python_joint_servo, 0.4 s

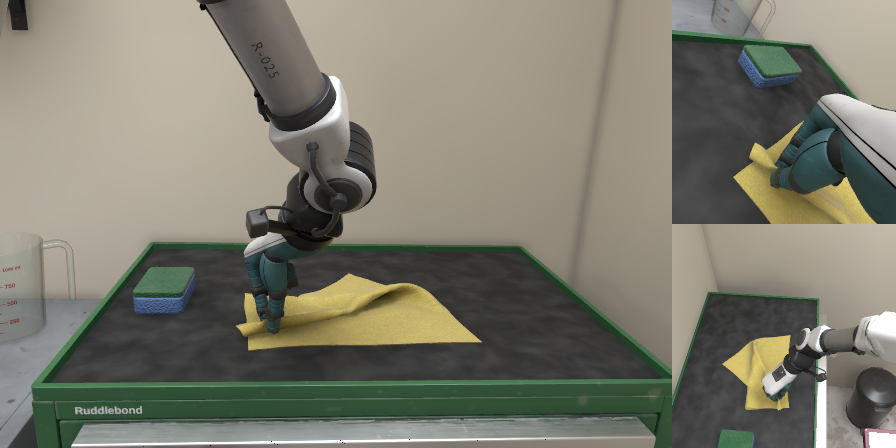R joints 40 11 -1 128 58 43 -115, 664 -289 22, 1 0 -100, 86 50 1, 0, tips 15 39 125, 16 53 126, 6 45 63, -10 43 56. Camera 47 -321 324, 96 -7 -28, -6 -100 3
arm.servo_j([0.696, 0.192, -0.013, 2.239, 1.005, 0.748, -2.015])
arm.gripper.move(0.000)
arm.move_thumb(0.015, 0.039, 0.125)
arm.move_index(0.016, 0.053, 0.126)
arm.move_middle(0.006, 0.045, 0.063)
arm.move_ring(-0.010, 0.043, 0.056)

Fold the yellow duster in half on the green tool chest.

arm.servo_j([0.700, 0.189, -0.017, 2.239, 0.999, 0.754, -2.013])
arm.gripper.move(0.002)
arm.move_thumb(0.015, 0.030, 0.124)
arm.move_index(0.016, 0.064, 0.126)
arm.move_middle(0.006, 0.043, 0.069)
arm.move_ring(-0.010, 0.041, 0.061)
